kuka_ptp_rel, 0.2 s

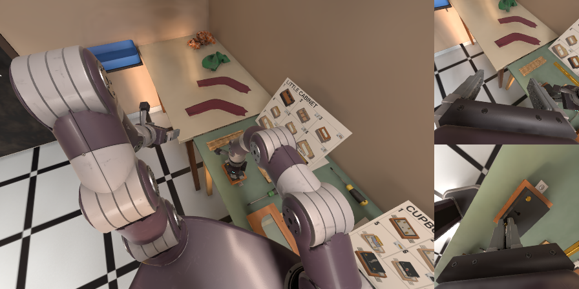R joints -36 56 26 68 0 30 125, 432 82 55, 0 0 -100, 100 1 0, 8. L joints 44 6 19 137 128 36 15, 396 366 311, 75 7 -66, 5 -100 -5, 94. Torso joints 795. Base. Camera 11 26 862, 56 19 -81, 32 -95 0

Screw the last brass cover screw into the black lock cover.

R: PTP_REL {A1 -0.07, A2 -0.30, A3 0.34, A4 0.22, A5 -0.25, A6 -0.63, A7 22.98}
R: GRIP(5.7)
